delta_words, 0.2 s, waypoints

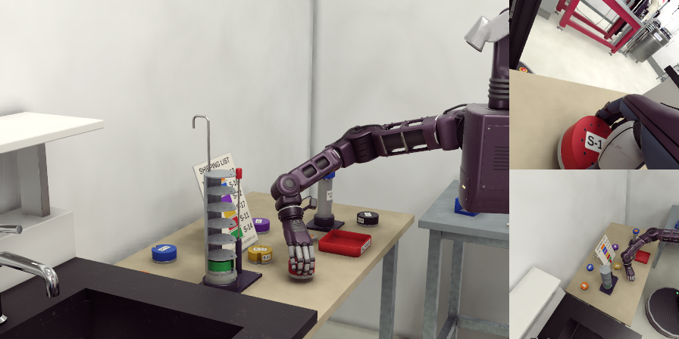R 121 645 1569, 0 100 0, 31 0 -95, 61, tips 13 3 105, 18 76 105, 3 77 105, -10 73 102, -23 72 93. Base. Camera 678, 0 24 97, 100 0 0

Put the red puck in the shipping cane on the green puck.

R left 12 up 22 near 15 cw 19 close 15t501518499i499487500m500495500r500497500l499502500 B500500500
